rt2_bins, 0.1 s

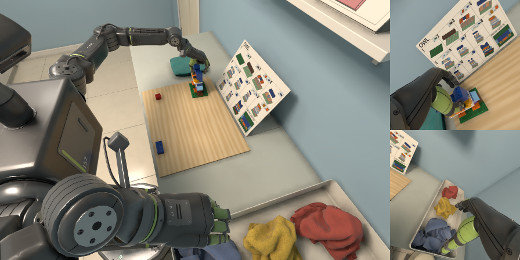R 370 -261 414, 0 0 -100, 100 0 0, 96, tips 15 -12 123, 21 106 124, 4 106 125, -13 107 122, -28 104 102. L 521 510 167, 1 -1 -100, -100 -3 -1, 42, tips 15 -18 124, 24 -75 125, 7 -75 125, -10 -40 65, -22 -39 57. Base. Camera 377 -349 820, 7 59 -80, 99 -16 -3

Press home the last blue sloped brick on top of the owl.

0 128 128 128 128 128 128 0 128 128 128 128 128 128 128 128 128 128 128 128 128 128 128 129 128 134 128 128 128 144 128 128 128 128 128 128 128 128 128 128 128 128 128 128 128 128 128 128
